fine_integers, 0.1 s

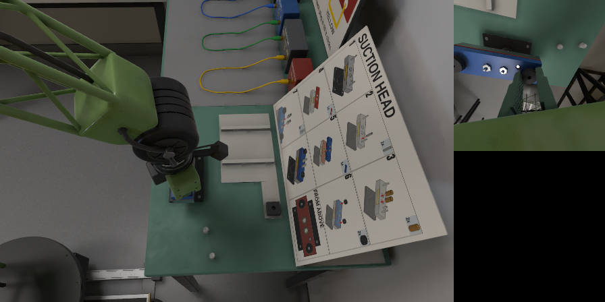R 718 -27 93, 0 0 -100, 18 -98 0, 24. Base. Camera 726 -272 674, 16 45 -88, 95 -30 2
71792,-2694,9303,-31287,-2764,-9,2402,0,0,0

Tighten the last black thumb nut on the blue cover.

71706,-2749,9408,-31292,-2710,-9,25,-11,5,0
